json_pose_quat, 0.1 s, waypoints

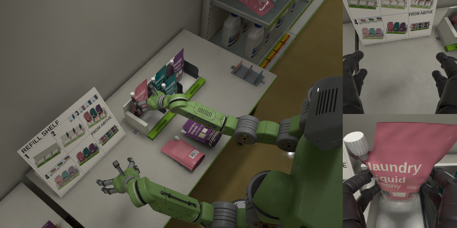R 791 -56 959, 85 0 -52, 0 -100 0, 78, tips 18 -48 147, 18 46 147, -18 45 147, -18 -44 146. L 580 332 1063, 69 -16 -71, -23 -97 0, 124, tips 19 70 147, 18 -70 146, -18 -70 147, -18 70 146. Base. Camera 118 605 2195, 34 -45 -83, -80 -60 0
{"right": {"position": [0.791, -0.056, 0.959], "rotation": [0.000, -0.872, -0.002, -0.489], "gripper": 0.078, "thumb": [0.018, -0.048, 0.147], "index": [0.018, 0.046, 0.147], "middle": [-0.018, 0.045, 0.147], "ring": [-0.018, -0.044, 0.146]}, "left": {"position": [0.580, 0.332, 1.063], "rotation": [0.044, 0.918, -0.109, 0.380], "gripper": 0.124, "thumb": [0.019, 0.070, 0.147], "index": [0.018, -0.070, 0.146], "middle": [-0.018, -0.070, 0.147], "ring": [-0.018, 0.070, 0.146]}, "base": [0.000, 0.000, 0.000]}

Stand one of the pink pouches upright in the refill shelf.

{"right": {"position": [0.788, -0.057, 0.955], "rotation": [0.000, -0.872, -0.002, -0.490], "gripper": 0.062, "thumb": [0.018, -0.042, 0.147], "index": [0.018, 0.042, 0.147], "middle": [-0.018, 0.040, 0.147], "ring": [-0.018, -0.043, 0.147]}, "left": {"position": [0.580, 0.331, 1.063], "rotation": [0.046, 0.918, -0.108, 0.380], "gripper": 0.126, "thumb": [0.019, 0.070, 0.146], "ring": [-0.018, 0.071, 0.146]}}
